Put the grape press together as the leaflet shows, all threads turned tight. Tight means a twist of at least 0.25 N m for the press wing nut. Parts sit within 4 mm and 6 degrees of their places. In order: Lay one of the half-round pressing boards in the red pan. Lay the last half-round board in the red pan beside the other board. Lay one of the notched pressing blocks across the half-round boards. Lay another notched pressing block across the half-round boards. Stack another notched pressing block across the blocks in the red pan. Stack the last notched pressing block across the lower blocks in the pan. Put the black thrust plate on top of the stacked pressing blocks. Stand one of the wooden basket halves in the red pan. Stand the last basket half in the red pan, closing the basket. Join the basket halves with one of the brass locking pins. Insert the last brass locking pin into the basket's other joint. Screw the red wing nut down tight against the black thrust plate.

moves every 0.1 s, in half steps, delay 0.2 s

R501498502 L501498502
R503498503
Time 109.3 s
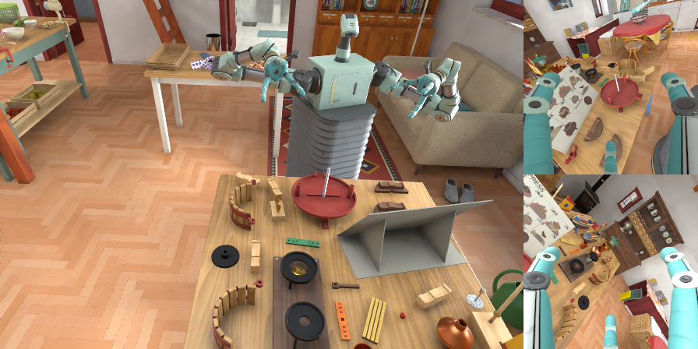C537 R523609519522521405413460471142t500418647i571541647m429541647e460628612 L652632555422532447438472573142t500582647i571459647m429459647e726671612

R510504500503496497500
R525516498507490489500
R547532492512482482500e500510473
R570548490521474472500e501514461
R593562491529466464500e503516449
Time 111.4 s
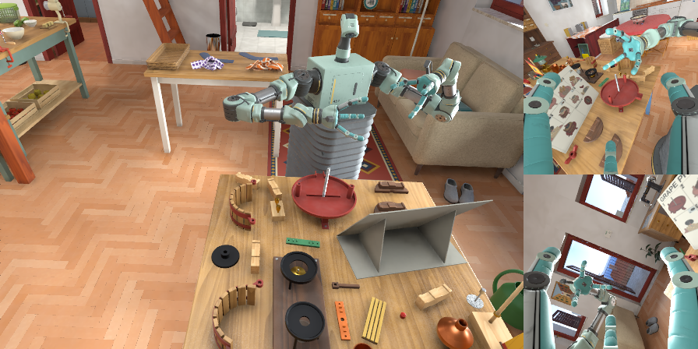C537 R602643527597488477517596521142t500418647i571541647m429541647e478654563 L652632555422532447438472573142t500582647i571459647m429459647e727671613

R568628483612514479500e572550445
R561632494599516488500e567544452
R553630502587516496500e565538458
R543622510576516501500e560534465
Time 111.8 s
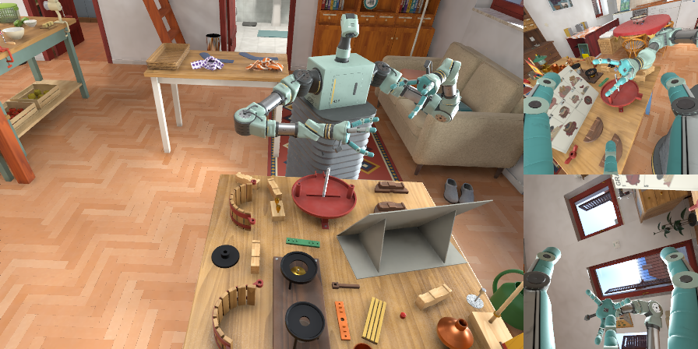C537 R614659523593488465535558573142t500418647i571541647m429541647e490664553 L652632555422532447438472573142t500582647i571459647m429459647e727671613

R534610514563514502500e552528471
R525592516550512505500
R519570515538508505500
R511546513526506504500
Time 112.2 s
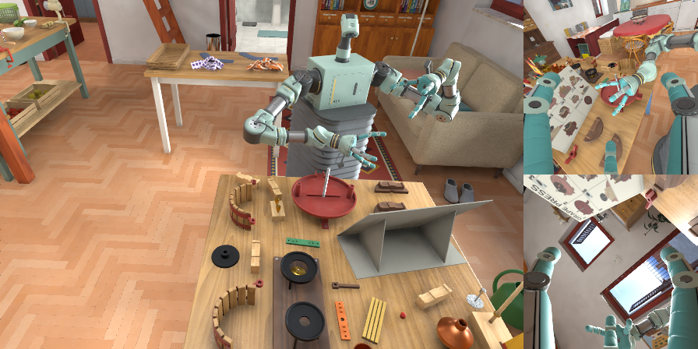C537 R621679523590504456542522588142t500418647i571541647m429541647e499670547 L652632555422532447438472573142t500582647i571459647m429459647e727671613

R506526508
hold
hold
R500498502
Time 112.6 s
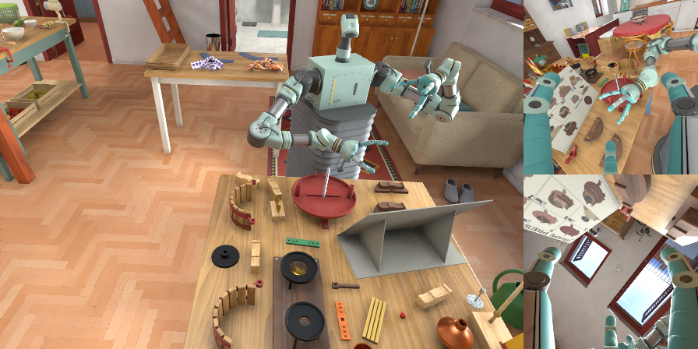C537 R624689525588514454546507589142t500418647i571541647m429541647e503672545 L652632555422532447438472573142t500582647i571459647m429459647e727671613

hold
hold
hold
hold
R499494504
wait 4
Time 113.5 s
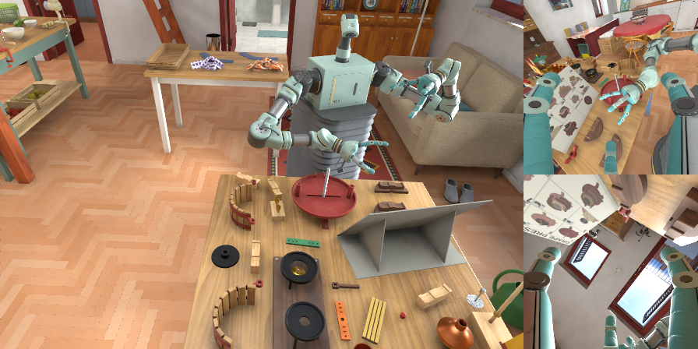C537 R624690525587514454546507589142t500418647i571541647m429541647e503673545 L652632555422532447438472573142t500582647i571459647m429459647e727671613

R511488507504494511500t500507500i494497500m506497500
R522484511509488525500t500512500i490494500m510494500
R538488521513480542500t500511500i490494500m510494500
R550502530518472554500t500509499i491495499m509495499
R557520536520466562500t500506500i491495500m509495500e601330435 Le500502500
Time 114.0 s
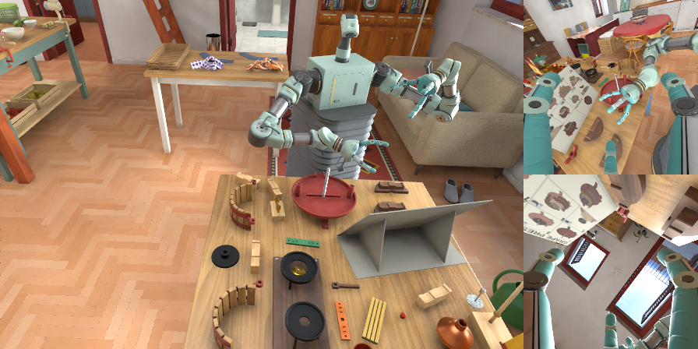C537 R625689526588519456544507590134t500425647i565538647m435538647e504669543 L652632555422532447438472573142t500582647i571459647m429459647e727671613

R563538537523464567500t500505500i490495500m510495500
R563556537523462567500t500505500i490494500m510494500
R564570535523462567500t500507500i490494500m510494500
R557580530521466558500t500508500i490494500m510494500
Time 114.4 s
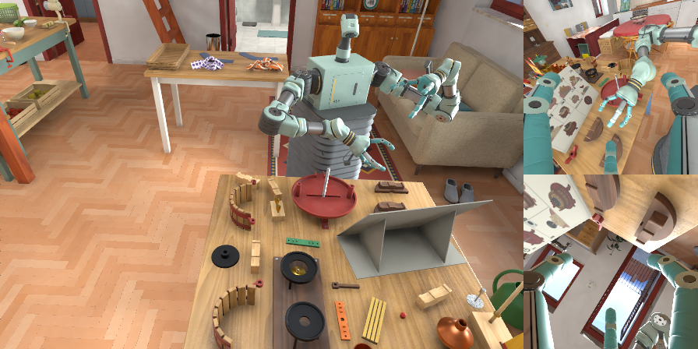C537 R633692531584547473526509596110t500435647i553531647m446531647e517647534 L652632555422532447438472573142t500582647i571459647m429459647e727671613

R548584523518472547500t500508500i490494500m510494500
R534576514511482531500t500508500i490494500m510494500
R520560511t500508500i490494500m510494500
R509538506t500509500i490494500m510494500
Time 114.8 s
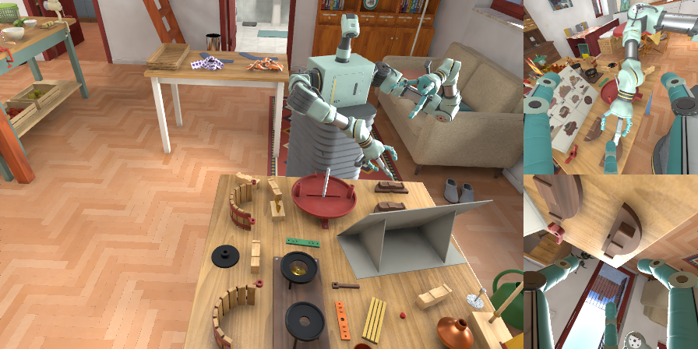C537 R642705537567574495505502600086t500444647i542524647m458524647e544623531 L652632555422532447438472573142t500582647i571459647m429459647e727671613

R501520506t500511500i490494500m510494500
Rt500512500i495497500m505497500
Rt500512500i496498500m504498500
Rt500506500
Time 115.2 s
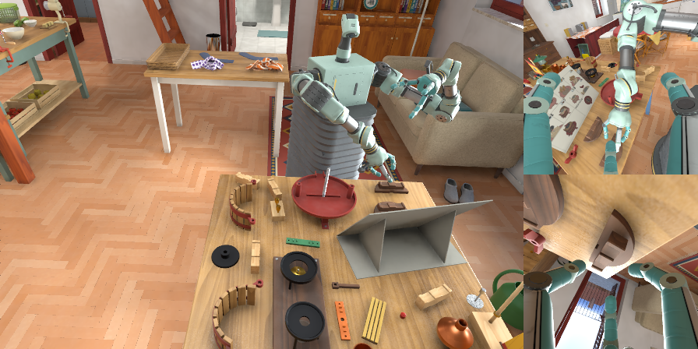C537 R645713538561579500500500600060t500455647i530517647m470517647e554622531 L652632555422532447438472573142t500582647i571459647m429459647e727671613

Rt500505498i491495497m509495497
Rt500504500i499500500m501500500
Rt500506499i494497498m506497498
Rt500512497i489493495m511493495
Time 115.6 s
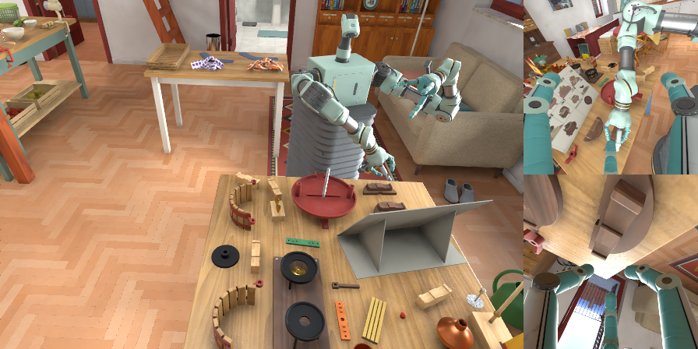C537 R645713538561579500500500600046t500465646i525515646m475515646e554622531 L652632555422532447438472573142t500582647i571459647m429459647e727671613

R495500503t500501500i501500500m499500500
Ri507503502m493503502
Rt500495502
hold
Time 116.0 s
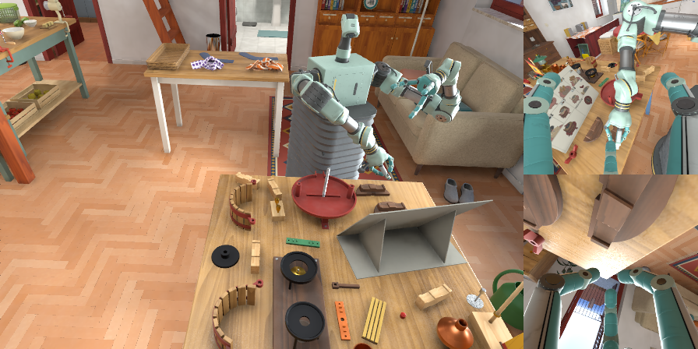C537 R645713538561579500500500600027t500475644i517510643m483510643e554622531 L652632555422532447438472573142t500582647i571459647m429459647e727671613

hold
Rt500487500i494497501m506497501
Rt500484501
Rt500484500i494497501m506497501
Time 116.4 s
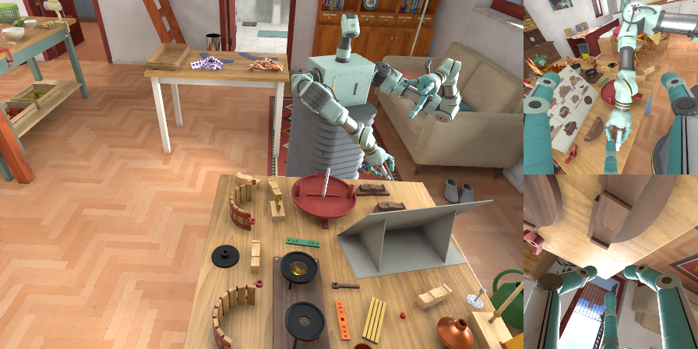C537 R645714538561579500500500600044t500470646i526514646m474514646e554623531 L652632555422532447438472573142t500582647i571459647m429459647e727671613

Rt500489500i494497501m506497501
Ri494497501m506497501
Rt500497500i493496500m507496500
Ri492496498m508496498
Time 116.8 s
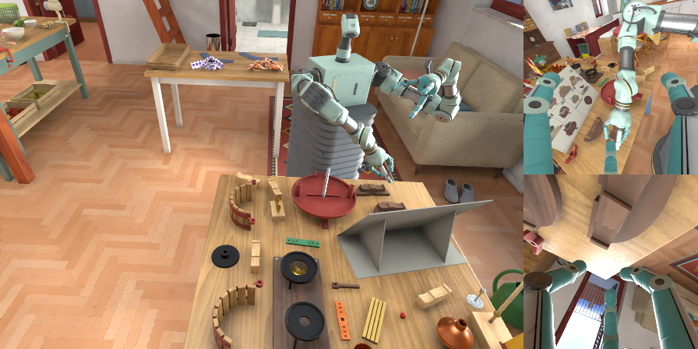C537 R645714538561579500500500600046t500452647i520511648m480511648e554623531 L652632555422532447438472573142t500582647i571459647m429459647e727671613

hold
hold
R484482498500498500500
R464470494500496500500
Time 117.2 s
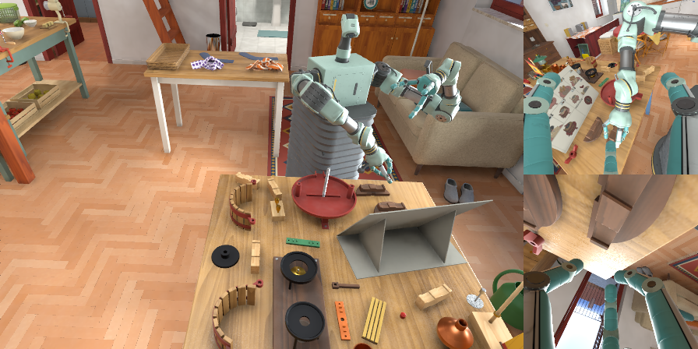C537 R645714538561579500500500600036t500449647i511507647m489507647e554623531 L652632555422532447438472573142t500582647i571459647m429459647e727671613

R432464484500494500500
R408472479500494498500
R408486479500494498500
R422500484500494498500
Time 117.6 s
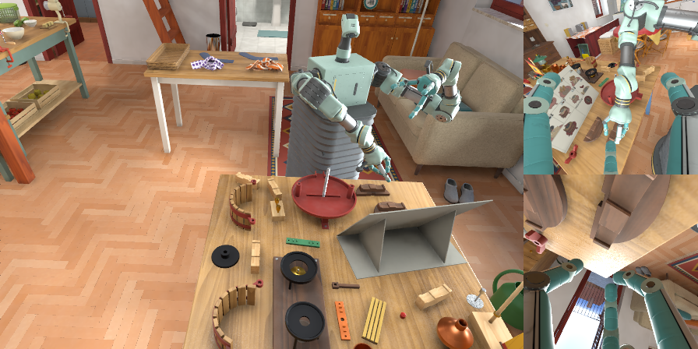C537 R641711537561579501499500600034t500449647i510506646m490506646e552618532 L652632555422532447438472573142t500582647i571459647m429459647e727671613

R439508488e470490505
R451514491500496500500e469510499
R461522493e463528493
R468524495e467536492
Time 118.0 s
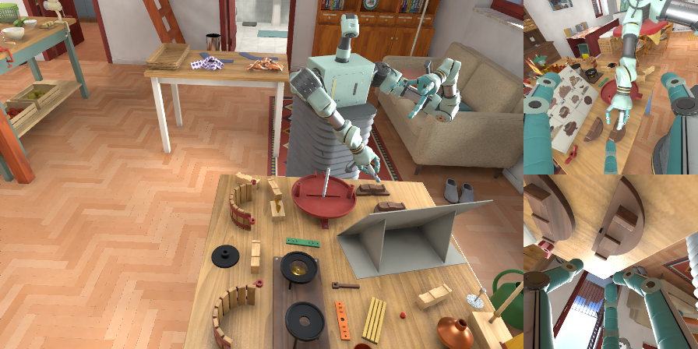C537 R628710533562578503496500600034t500449647i510506646m490506646e543612534 L652632555422532447438472573142t500582647i571459647m429459647e727671613

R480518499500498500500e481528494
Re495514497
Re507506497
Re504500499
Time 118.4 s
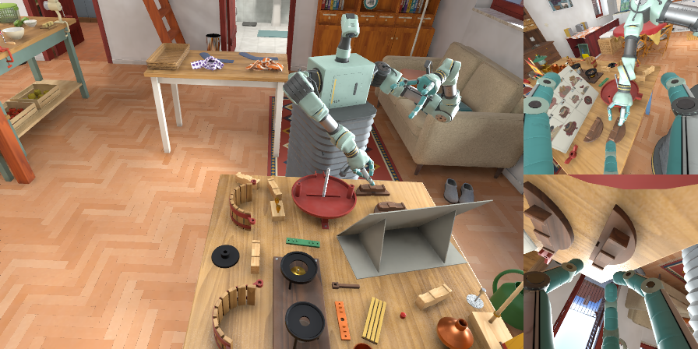C537 R623713532562578503495500600034t500449647i510506646m490506646e537617533 L652632555422532447438472573142t500582647i571459647m429459647e727671613

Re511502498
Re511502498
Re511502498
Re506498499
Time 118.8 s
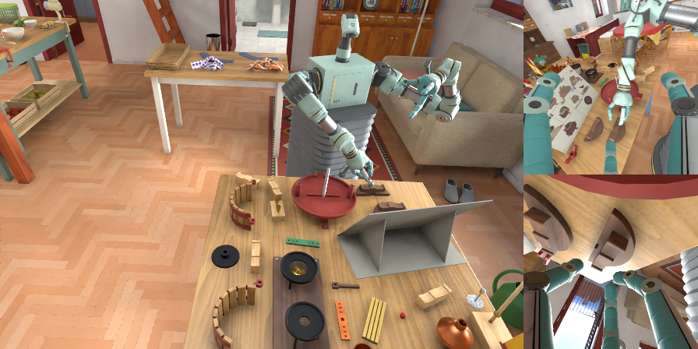C537 R623713532562579504494500600034t500449647i510506646m490506646e536617533 L652632555422532447438472573142t500582647i571459647m429459647e727671613

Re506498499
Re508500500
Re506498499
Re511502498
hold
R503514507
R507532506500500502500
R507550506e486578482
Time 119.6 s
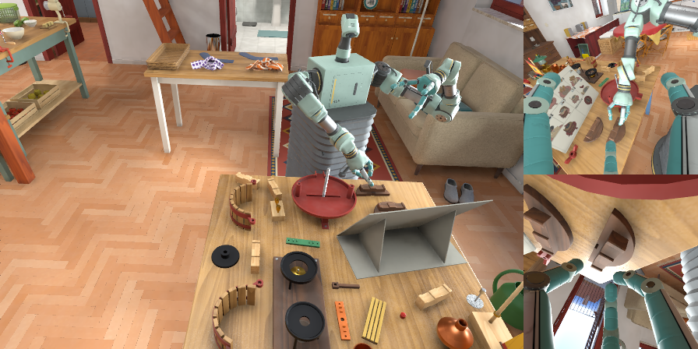C537 R623713532562579504494500600034t500449647i510506646m490506646e536617533 L652632555422532447438472573142t500582647i571459647m429459647e727671613

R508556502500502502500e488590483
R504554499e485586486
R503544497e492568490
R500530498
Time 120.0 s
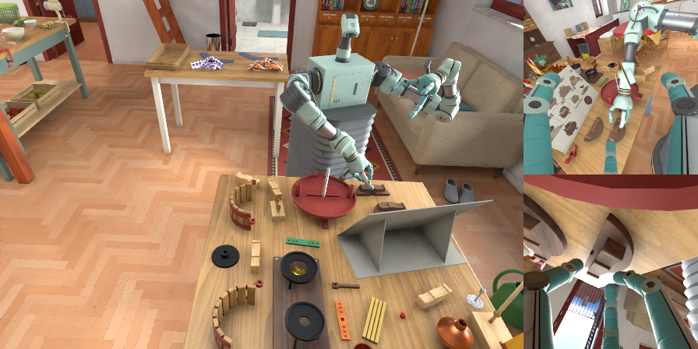C537 R624719532561579504494500600034t500449647i510506646m490506646e534627531 L652632555422532447438472573142t500582647i571459647m429459647e727671613

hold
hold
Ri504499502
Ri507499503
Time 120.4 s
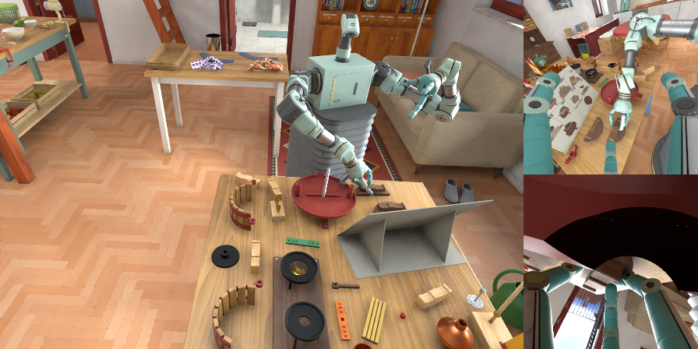C537 R624725531561579503495500600032t500449647i508506645m490506646e533635530 L652632555422532447438472573142t500582647i571459647m429459647e727671613

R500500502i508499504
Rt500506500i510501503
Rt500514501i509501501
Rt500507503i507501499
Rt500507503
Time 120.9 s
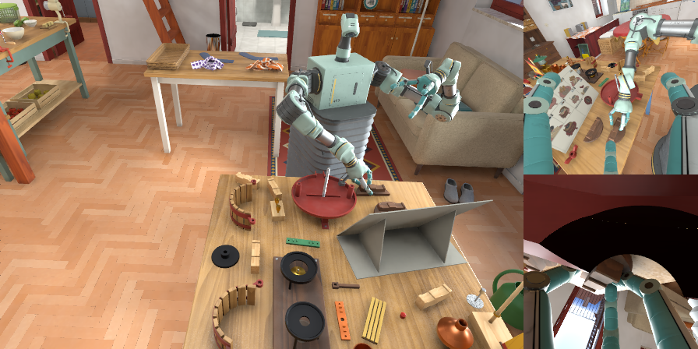C537 R624725531561579503495500600031t500450647i508505646m490506646e532635530 L652632555422532447438472573142t500582647i571459647m429459647e727671613

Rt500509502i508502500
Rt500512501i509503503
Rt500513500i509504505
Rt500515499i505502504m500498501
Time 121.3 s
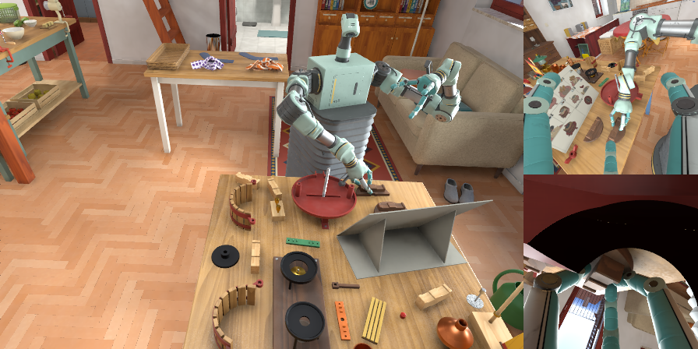C537 R624725531561579503495500600025t500462650i509506643m490506646e533635530 L652632555422532447438472573142t500582647i571459647m429459647e727671613

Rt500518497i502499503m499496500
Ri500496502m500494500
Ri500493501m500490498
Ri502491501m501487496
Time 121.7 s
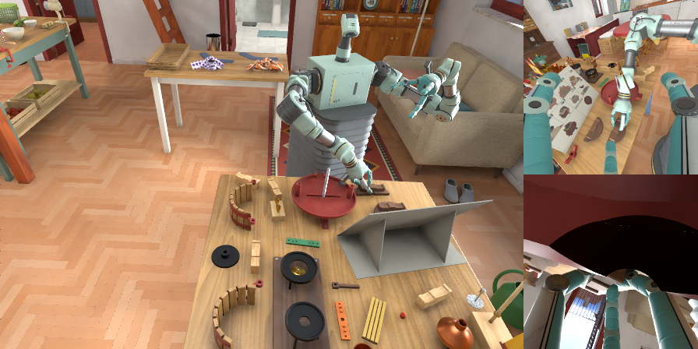C537 R624725531561579503495500600024t500467652i510510644m490509648e532635530 L652632555422532447438472573142t500582647i571459647m429459647e727671613

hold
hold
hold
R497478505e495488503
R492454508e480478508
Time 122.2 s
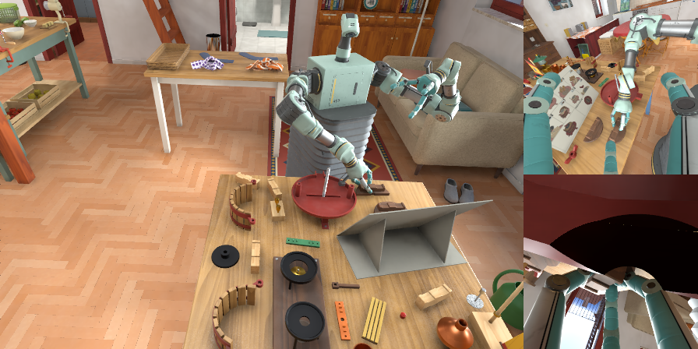C537 R624725531561579503495501600023t500466652i508508645m489508647e532635530 L652632555422532447438472573142t500582647i571459647m429459647e727671613

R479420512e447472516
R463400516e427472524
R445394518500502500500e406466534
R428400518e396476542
